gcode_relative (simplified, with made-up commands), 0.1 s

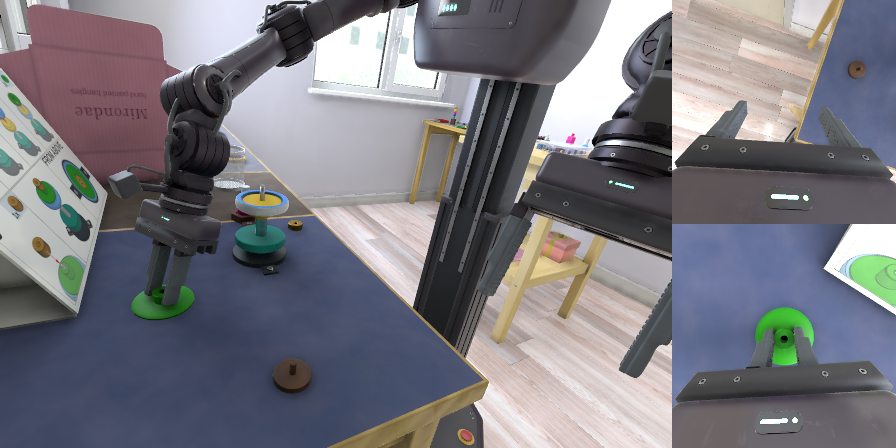R 630 -63 861, 32 14 -94, 40 -92 0, 26. L 430 337 1020, 38 0 -93, 2 -100 0, 96. Base. Camera 720 385 1173, -61 -68 -40, -77 62 12

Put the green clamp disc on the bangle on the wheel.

T1 G91 G1 X-1.2 Y-0.5 Z6.5 A0.0 B0.0 C0.0 S20.0
